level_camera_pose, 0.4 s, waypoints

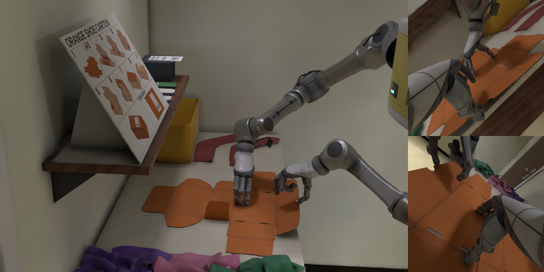R 152 788 1520, -4 100 -3, -15 -4 -99, 104, tips 8 -14 131, 25 109 135, 5 112 134, -11 109 131. L 285 746 1431, -20 98 6, 93 21 -31, 42, tips 12 -10 128, 16 -89 129, 7 -47 80, -10 -44 71. Base. Camera 803, 0 35 94, 100 -1 0
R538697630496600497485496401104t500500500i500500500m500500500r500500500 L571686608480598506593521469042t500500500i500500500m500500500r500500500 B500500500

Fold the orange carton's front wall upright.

R540701630500600501487501401092t502515503m508498503 L566682609479597508592522467027t503486494m500500499 B500500499
